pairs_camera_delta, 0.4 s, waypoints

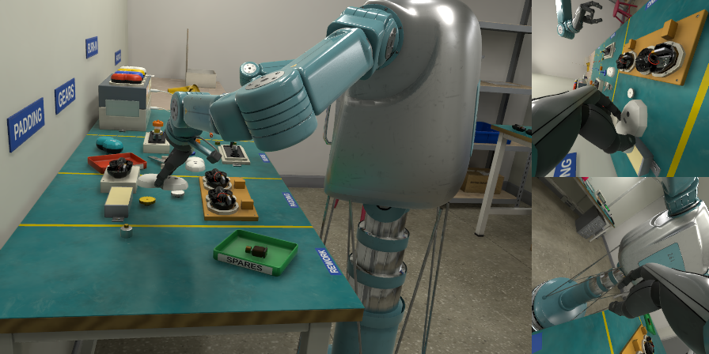R 37 -136 1463, -1 100 -8, 79 -4 -61, 12, tips 17 39 125, 21 88 125, 6 45 63. L -225 1 1039, -57 76 30, -11 30 -95, 20, tips 15 -22 124, 15 -69 125, 7 -44 63. Base. Camera 431, 9 -95 -31

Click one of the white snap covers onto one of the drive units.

R: position x=+0 y=+0 z=+0 grip=+1 thumb thumb_x=+1 thumb_y=+0 thumb_z=+0 index index_x=+0 index_y=+0 index_z=+0 middle middle_x=+0 middle_y=+0 middle_z=+0 | L: position x=+37 y=-3 z=+19 rotation rx=-2.4 ry=+25.6 rz=+8.4 grip=-15 thumb thumb_x=+1 thumb_y=-13 thumb_z=-3 index index_x=+1 index_y=+13 index_z=-3 middle middle_x=+0 middle_y=+0 middle_z=+0 | base forward=+0 left=+0 turn_left=+0.0
